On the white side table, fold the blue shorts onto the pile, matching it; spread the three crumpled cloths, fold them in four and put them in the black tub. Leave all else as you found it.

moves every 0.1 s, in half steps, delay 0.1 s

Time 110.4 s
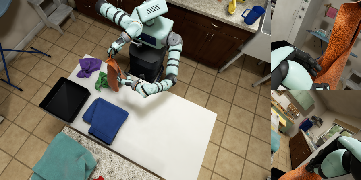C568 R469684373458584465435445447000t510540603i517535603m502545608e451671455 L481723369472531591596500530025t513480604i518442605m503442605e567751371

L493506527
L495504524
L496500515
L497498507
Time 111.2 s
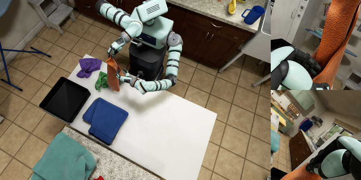C568 R469684373458584465435445447000t510540603i517535603m502545608e451671455 L479725374472531591596500530025t513480604i518442605m503442605e567753372

hold
Lt500495500i500504500m500504500
hold
Lm500505500
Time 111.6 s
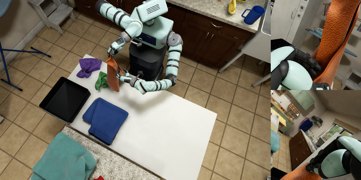C568 R469684373458584465435445447000t510540603i517535603m502545608e451671455 L479725374472531591596500530022t513478604i518443605m503444605e567753372

Lt500496500i500504500m500505500
Lt500496500i500504500m500505500
Li500504500m500505500
Lt500496500i500504500m500505500
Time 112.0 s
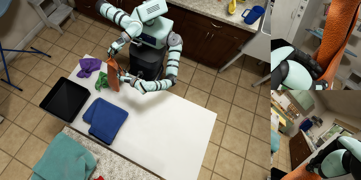C568 R469684373458584465435445447000t510540603i517535603m502545608e451671455 L479725374472531591596500530011t513473604i518448605m503450605e567753372

Lt500496500i500504500m500505500
Lt500496500i500504500m500505500
Lt500496500i500504500m500505500
Lt500496500i500505500m500505500
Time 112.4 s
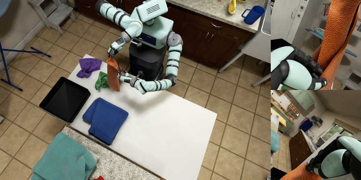C568 R469684373458584465435445447000t510540603i517535603m502545608e451671455 L479725374472531591596500530003t513469605i518452605m503455605e567753372

Lt500495500i500505500m500506500
Lt500493499i500506499m500506499
Lt500497499i500507499
Li500507498
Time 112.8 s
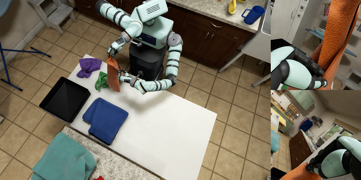C568 R469684373458584465435445447000t510540603i517535603m502545608e451671455 L479725374472531591596500530001t512470606i518455606m503458607e567753372

hold
Lt501487497i499505498m501505497
Lt503472489i498514493m502510494
Lt505461479i497522487m502515491
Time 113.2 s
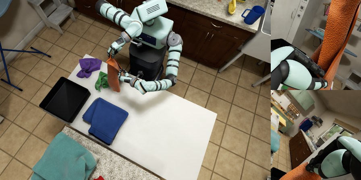C568 R469684373458584465435445447000t510540603i517535603m502545608e451671455 L479725374472531591596500530001t513471606i518457606m503458607e567753372

Lt507458474i497526484m503517489
Rt508533478 Lm504516490
hold
hold
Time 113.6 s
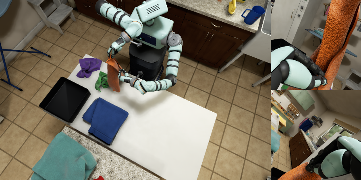C568 R469684373458584465435445447000t510540603i517535603m502545608e451671455 L479725374472531591596501530000t515468605i518457605m503461605e567753372

hold
hold
hold
hold
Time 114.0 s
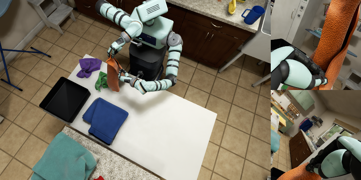C568 R469684373458584465435445447000t510540603i517535603m502545608e451671455 L479725374472531591596501530000t515468605i518457605m503462605e567753372

hold
hold
hold
L509494499497496500500
